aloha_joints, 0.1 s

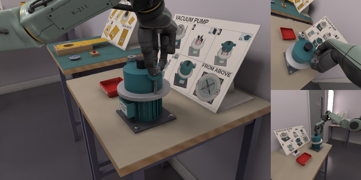R joints 32 33 80 33 -95 -58, 664 -223 198, 0 -1 -100, 82 57 0, 20, tips 20 36 149, 31 75 149, 8 75 149, -13 52 67. Torso joints 737. Base. Camera 344 -696 405, 43 79 -44, 86 -50 -6
[0.556, 0.572, 1.397, 0.583, -1.654, -1.018, 0.18, 0.020, 0.036, 0.149, 0.031, 0.075, 0.149, 0.008, 0.075, 0.149, -0.013, 0.052, 0.067, 0.737, 0.000, 0.000, 0.000]

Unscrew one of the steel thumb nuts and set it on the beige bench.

[0.560, 0.690, 1.185, 0.658, -1.771, -1.328, 0.05, 0.021, 0.061, 0.141, 0.029, 0.066, 0.146, 0.007, 0.065, 0.145, -0.013, 0.051, 0.067, 0.737, 0.000, 0.000, 0.000]
